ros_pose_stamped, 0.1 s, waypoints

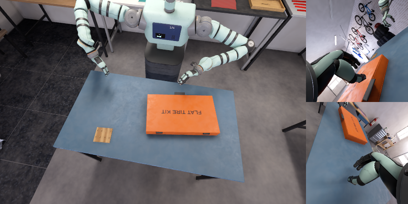R 421 -356 143, -1 0 -100, 64 76 0, 30, tips 12 18 105, 18 61 106, 4 61 105. L 405 149 124, 49 -46 -74, -54 51 -67, 28, tips 13 -19 105, 18 -60 105, 3 -60 106. Base. Camera 1000 49 879, -49 -7 -87, -17 99 2
right_pose: {position: {x: 0.4210, y: -0.3555, z: 0.1425}, orientation: {x: -0.343, y: -0.939, z: 0.001, w: 0.003}}
right_gripper: {position: 0.0301}
right_thumb: {thumb_x: 0.0124, thumb_y: 0.0181, thumb_z: 0.1047}
right_index: {index_x: 0.0181, index_y: 0.0608, index_z: 0.1056}
right_middle: {middle_x: 0.0037, middle_y: 0.0609, middle_z: 0.1052}
left_pose: {position: {x: 0.4049, y: 0.1493, z: 0.1242}, orientation: {x: -0.371, y: 0.856, z: -0.331, w: 0.142}}
left_gripper: {position: 0.0284}
left_thumb: {thumb_x: 0.0125, thumb_y: -0.0188, thumb_z: 0.1047}
left_index: {index_x: 0.0178, index_y: -0.0600, index_z: 0.1050}
left_middle: {middle_x: 0.0032, middle_y: -0.0596, middle_z: 0.1056}
base: {forward: 0.0000, left: 0.0000, turn_left: 0.000}

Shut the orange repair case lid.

finished: true
